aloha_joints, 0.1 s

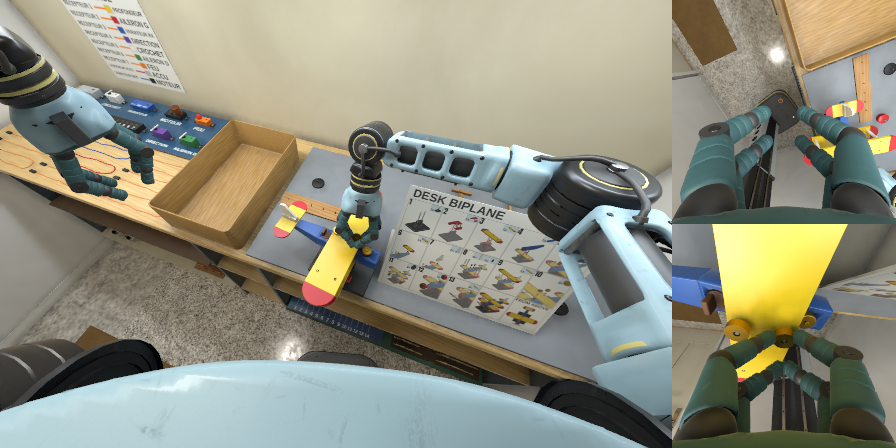R joints 81 19 -93 87 -76 90 -16, 395 -18 211, -38 5 -92, -12 -99 0, 15, tips 19 -15 130, 19 16 131, -19 5 127, -19 -6 127. L joints 111 85 -84 120 -74 112 1, 360 357 416, 0 0 -100, 80 -60 0, 26, tips 19 21 131, 19 -21 131, -19 -21 131, -19 21 131. Torso joints 856. Base. Head 5 57. Camera 126 7 692, 54 4 -84, 8 -100 0
[1.930, 1.478, -1.458, 2.089, -1.296, 1.957, 0.019, 0.23, 0.019, 0.021, 0.131, 0.019, -0.021, 0.131, -0.019, -0.021, 0.131, -0.019, 0.021, 0.131, 1.418, 0.334, -1.619, 1.510, -1.332, 1.569, -0.281, 0.13, 0.019, -0.015, 0.130, 0.019, 0.016, 0.131, -0.019, 0.005, 0.127, -0.019, -0.006, 0.127, 0.856, 0.000, 0.000, 0.000, 0.080, 0.998]

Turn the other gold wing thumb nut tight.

[1.931, 1.482, -1.457, 2.092, -1.295, 1.958, 0.018, 0.24, 0.019, 0.022, 0.131, 0.019, -0.021, 0.131, -0.019, -0.021, 0.131, -0.019, 0.020, 0.130, 1.411, 0.368, -1.613, 1.550, -1.329, 1.526, -0.159, 0.00, 0.019, 0.003, 0.122, 0.020, -0.013, 0.116, -0.019, -0.013, 0.117, -0.019, 0.011, 0.118, 0.856, 0.000, 0.000, 0.000, 0.079, 0.998]
